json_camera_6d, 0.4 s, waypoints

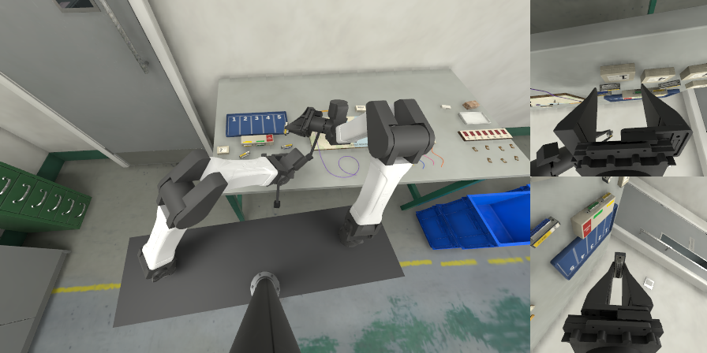R 94 -197 733, -84 -32 44, -39 -20 -90, 15. L 48 -16 749, -2 -30 95, -100 2 -2, 75. Camera 706, 0 -45 -89
{"right": {"position": [0.094, -0.197, 0.733], "rotation": [-0.379, 0.925, -0.044, -0.392, -0.203, -0.897], "gripper": 0.015}, "left": {"position": [0.048, -0.016, 0.749], "rotation": [0.017, 0.954, 0.300, -1.000, 0.022, -0.016], "gripper": 0.075}}

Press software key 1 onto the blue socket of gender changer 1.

{"right": {"position": [0.095, -0.197, 0.732], "rotation": [-0.377, 0.925, -0.043, -0.392, -0.201, -0.898], "gripper": 0.005}, "left": {"position": [0.048, -0.011, 0.760], "rotation": [0.015, 0.954, 0.301, -1.000, 0.021, -0.015], "gripper": 0.075}}
